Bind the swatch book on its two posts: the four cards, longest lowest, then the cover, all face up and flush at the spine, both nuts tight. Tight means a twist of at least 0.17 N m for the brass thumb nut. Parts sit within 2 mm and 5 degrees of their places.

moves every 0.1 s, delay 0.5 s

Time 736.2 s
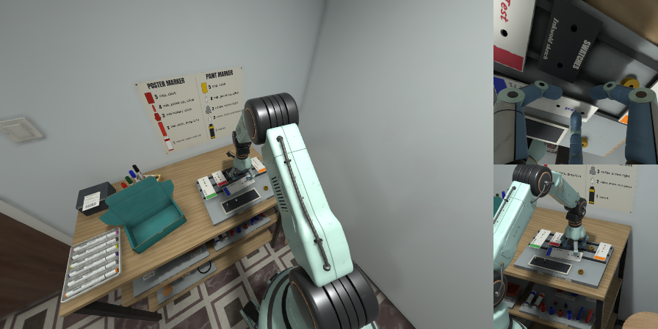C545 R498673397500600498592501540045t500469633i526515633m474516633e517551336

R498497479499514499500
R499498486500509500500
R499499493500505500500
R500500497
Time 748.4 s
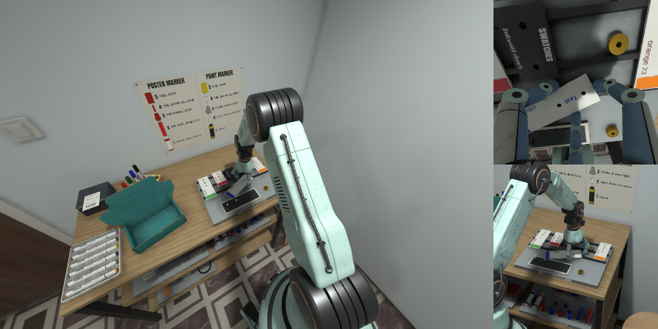C545 R502673394501600502599499487061t500462646i533519646m466520647e518548334

R498484495500491500500
R497489493500485500500
R495493490500479500500
R494496487500474500500
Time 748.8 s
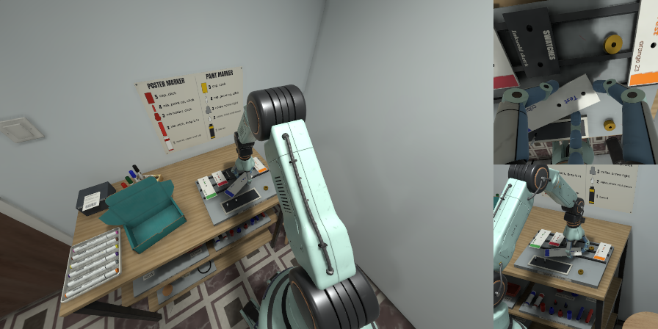C545 R502669394501600503599499487061t500462646i533519646m466520647e519546332

R494499485500472500500
R493500485500470500500
R493500485500470500500
R493500485500470500500m504496499
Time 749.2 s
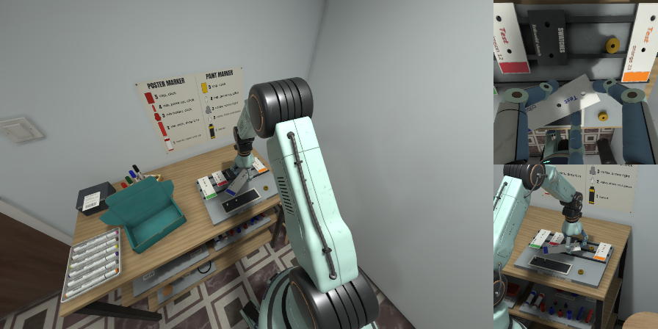C545 R501662392501600503600499501061t500462646i533519646m466520647e520541328

R494500485500470500500
R494500485500469500500
R493500485499469500500
R493500485499470500500
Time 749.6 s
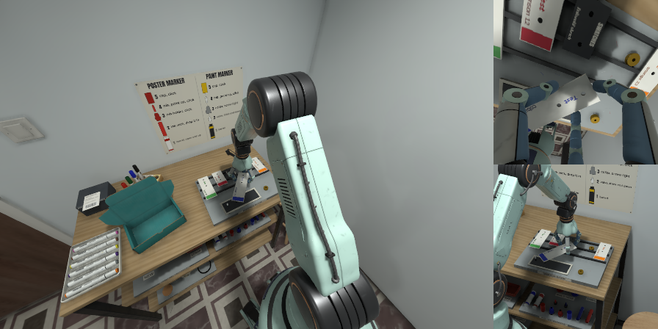C545 R498661386499600503591499542061t500462646i533519646m466520647e519538324

R493500485500470500500
R493500485500470500500
R493500485500470500500
R493500485500470500500
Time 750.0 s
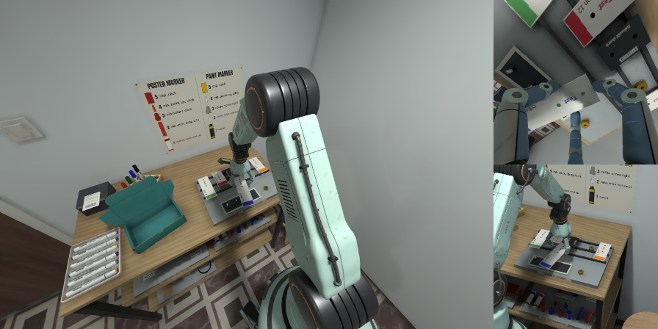C545 R495661380498600503563499578061t500462646i533519646m466519647e518535321

R494500485500469500500
R494500485500469500500
R493499485500470500500
R493500485499470500500
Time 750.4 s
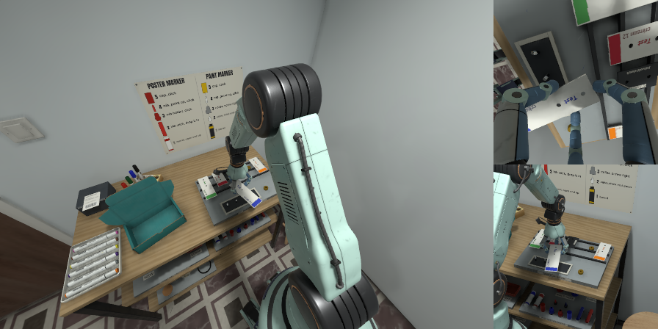C545 R492661373497600502522499598061t500462646i533519646m466519647e517534318

R493500485499469500500t500504499i498498500
R493500486500470500500
R494501486500472500500
R494503488500476500500
